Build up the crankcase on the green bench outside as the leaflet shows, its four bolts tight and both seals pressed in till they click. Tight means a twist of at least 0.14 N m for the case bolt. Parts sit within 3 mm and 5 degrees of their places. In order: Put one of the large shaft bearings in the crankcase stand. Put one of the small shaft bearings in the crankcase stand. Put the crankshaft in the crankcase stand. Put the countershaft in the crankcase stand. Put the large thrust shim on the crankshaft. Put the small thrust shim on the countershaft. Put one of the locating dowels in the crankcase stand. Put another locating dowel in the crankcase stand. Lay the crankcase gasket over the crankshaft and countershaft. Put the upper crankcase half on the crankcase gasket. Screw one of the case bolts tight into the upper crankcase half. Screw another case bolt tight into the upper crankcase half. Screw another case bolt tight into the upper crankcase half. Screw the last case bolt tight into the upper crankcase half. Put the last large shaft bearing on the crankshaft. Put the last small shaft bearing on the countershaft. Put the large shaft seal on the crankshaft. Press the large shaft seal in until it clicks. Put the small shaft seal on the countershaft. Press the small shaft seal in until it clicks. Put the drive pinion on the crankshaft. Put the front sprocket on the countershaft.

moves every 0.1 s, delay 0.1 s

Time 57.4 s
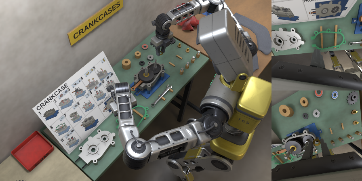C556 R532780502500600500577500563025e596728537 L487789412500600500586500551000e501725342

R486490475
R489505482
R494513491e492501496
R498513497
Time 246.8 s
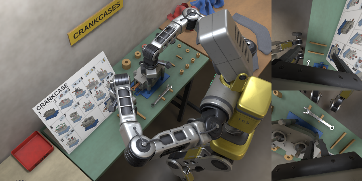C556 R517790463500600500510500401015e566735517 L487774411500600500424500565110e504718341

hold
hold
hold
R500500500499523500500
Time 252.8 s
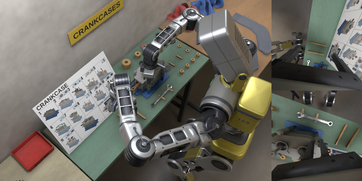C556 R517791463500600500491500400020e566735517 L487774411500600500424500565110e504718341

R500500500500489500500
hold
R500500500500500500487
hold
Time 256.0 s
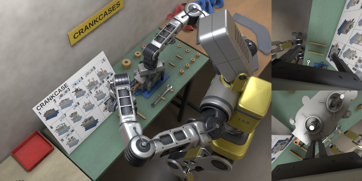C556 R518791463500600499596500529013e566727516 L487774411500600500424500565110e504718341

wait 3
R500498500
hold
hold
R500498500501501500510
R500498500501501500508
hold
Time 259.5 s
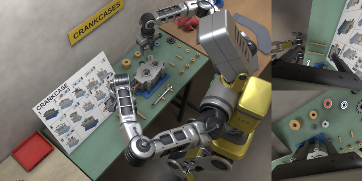C556 R515789513500600500581500559052e584730532 L487774411500600500424500565110e504718341

R499529545500491500500
R498529545501491501500
R498529544501491501500
R498526540500492500500
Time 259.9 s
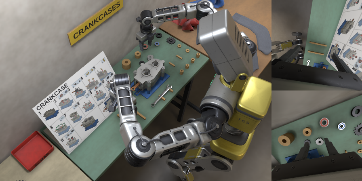C556 R514802533500600500572500569052e586738534 L487774411500600500424500565110e504718341

R498522534500493500500
R499515524501495500500
R500509515
hold
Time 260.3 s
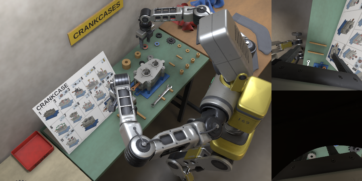C556 R514811546500600500566500576052e584744532 L487774411500600500424500565110e504718341

R499501502
hold
R500500500500499500500
hold
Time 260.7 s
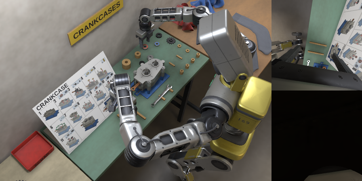C556 R513811547500600500565500576052e583744532 L487774411500600500424500565110e504718341

hold
R501502500
R501506500
R501510500e500500499
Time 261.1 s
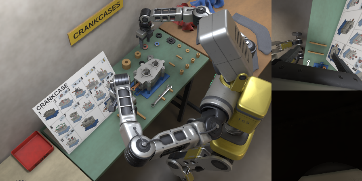C556 R514812547500600500565500576052e583745532 L487774411500600500424500565110e504718341

R501512499
R500510499
R500508500
hold
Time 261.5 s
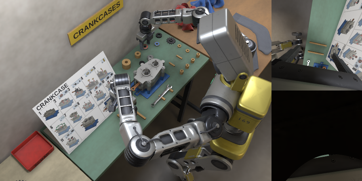C556 R514817547500600500565500576052e583746531 L487774411500600500424500565110e504718341

hold
R500500499500500500478
hold
R500500500
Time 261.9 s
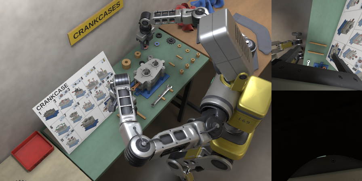C556 R514817547500600500565500576038e583746531 L487774411500600500424500565110e504718341

hold
R500500500500500500491
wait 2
R500494500
R500487499
R500477493
R500469484
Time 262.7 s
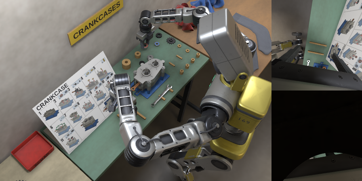C556 R514813546500600500565500576038e583745532 L487774411500600500424500565110e504718341

R499467471
R500468460
R500469456e502481500
R499469456e497481497
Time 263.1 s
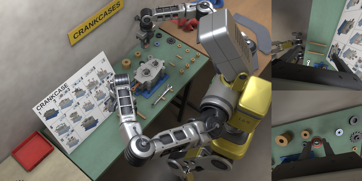C556 R514799532500600500565500576038e586738534 L487774411500600500424500565110e504718341

R499470455e495482495
R499470454
R500472454
R500474453
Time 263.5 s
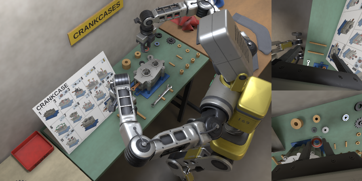C556 R514786512500600500565500576038e584730532 L487774411500600500424500565110e504718341

R499475452
R499477451
R499479452e485485484
R499483455
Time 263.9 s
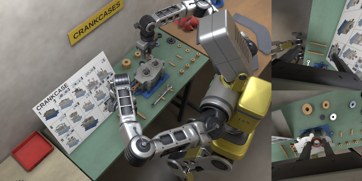C556 R514775491500600500565500576038e578725526 L487774411500600500424500565110e504718341

R499495464
R500507475
R500513488
R500513496
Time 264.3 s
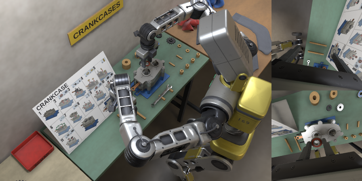C556 R514775477500600500565500576038e572722520 L487774411500600500424500565110e504718341

R500508500
hold
hold
hold
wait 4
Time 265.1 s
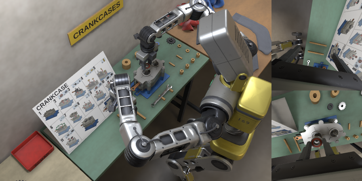C556 R514777477500600500565500576038e572723520 L487774411500600500424500565110e504718341

hold
R500505500
R500511500
R500514500
R500514500
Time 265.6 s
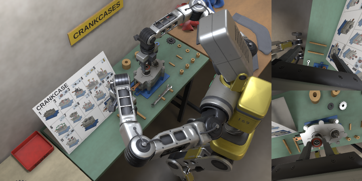C556 R514780477500600500565500576038e571725521 L487774411500600500424500565110e504718341

R501511500
R500507500
R500505500
R500505500
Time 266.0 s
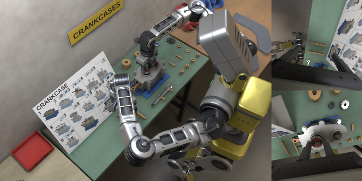C556 R514785477500600500565500576038e571727521 L487774411500600500424500565110e504718341

R500506500
R500506500
R500505500
R500504500e500499500
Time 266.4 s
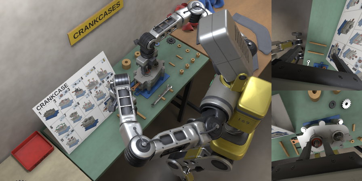C556 R514787477500600500565500576038e571728521 L487774411500600500424500565110e504718341

Re501496500
hold
hold
hold
R500500500500501500510
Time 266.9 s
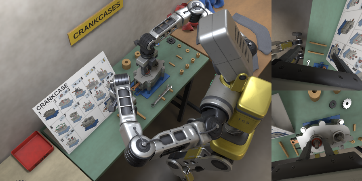C556 R514788477500600500565500576038e571728521 L487774411500600500424500565110e504718341

R500500500500501500509
R500500500500500500500
hold
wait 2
R500495500
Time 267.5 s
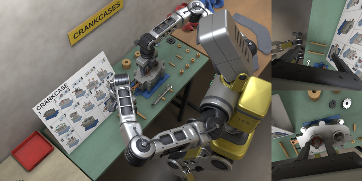C556 R514788477500600500565500576047e571728521 L487774411500600500424500565110e504718341

R500487500
R500475500
R501468503
R503471512
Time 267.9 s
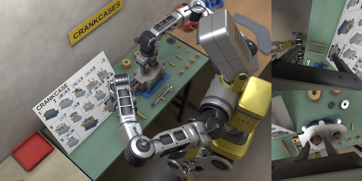C556 R514782477500600500565500576047e571725521 L487774411500600500424500565110e504718341

R506481523500500500497
R509497535
R511511544
R512519548e526510521
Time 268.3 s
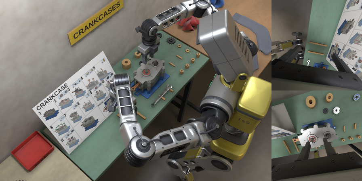C556 R516774487500600500565500576044e577723525 L487774411500600500424500565110e504718341

R512521548e525509518
R512521547
R512523547
R512525546
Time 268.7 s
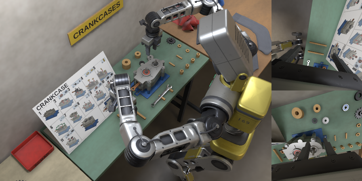C556 R521783508500600500565500576044e589728534 L487774411500600500424500565110e504718341

R511526545
R511528544
R511529544e514511506
R511529543e510509504
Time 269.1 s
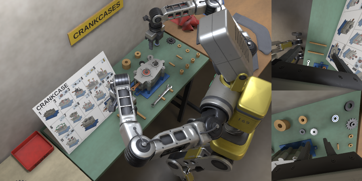C556 R526794528500600500565500576044e597735539 L487774411500600500424500565110e504718341

R510528542
R509526538
R508522533
R506515523
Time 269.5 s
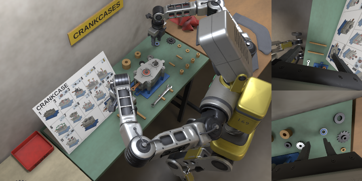C556 R530807546500600499565500576044e601740540 L487774411500600500424500565110e504719341

R503509514
R501504506
hold
hold
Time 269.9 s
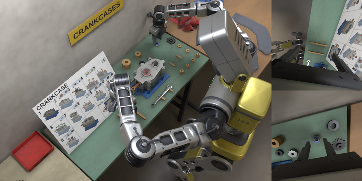C556 R532812553500600500565500576044e602742540 L487774411500600500424500565110e504719341

hold
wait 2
R500502500
R501506500
R501510500
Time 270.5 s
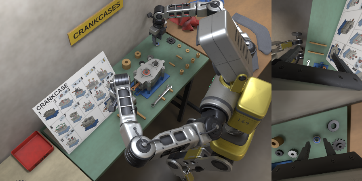C556 R532812553500600500565500576044e602742540 L487774411500600500424500565110e504719341

R501512500
R500511499
R500507499
R500504500
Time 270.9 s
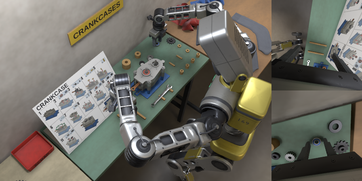C556 R532817553500600500565500576044e601744540 L487774411500600500424500565110e504719341

hold
hold
R499499500500499500478
hold
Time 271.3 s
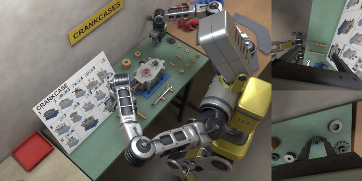C556 R532818553500600500565500576044e601745540 L487774411500600500424500565110e504719341

R500500500500500500500
hold
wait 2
R500495500
R500488499
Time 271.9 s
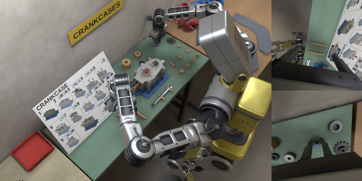C556 R532817553500600500565500576031e601745540 L487774411500600500424500565110e504719341

R499479494
R499472486
R497469474
R496471463e501485500
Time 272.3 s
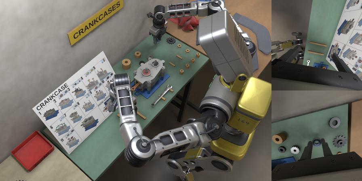C556 R532807549500600500565500576031e603741541 L487774411500600500424500565110e504719341

R495473458e496483498
R495473457e493485497
R495473457
R495472457
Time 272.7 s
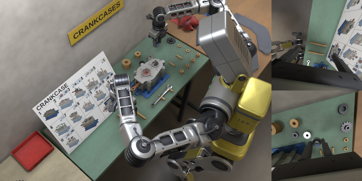C556 R530795530500600500565500576031e602735540 L487774411500600500424500565110e504719341

R495473457
R495473457
R495473457
R495473458e482483489
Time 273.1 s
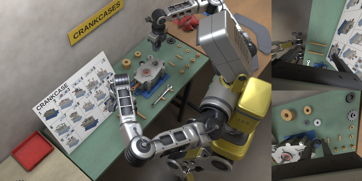C556 R528783511500600500565500576031e596730538 L487774411500600500424500565110e504719341

R496475461
R496480465
R497494473
R498508481
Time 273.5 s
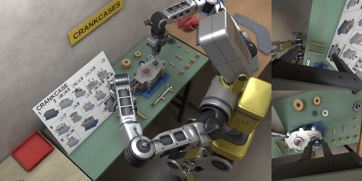C556 R526774495500600500565500576031e589723533 L487774411500600500424500565110e504719341

R499514491
R499512498
R500507500
hold
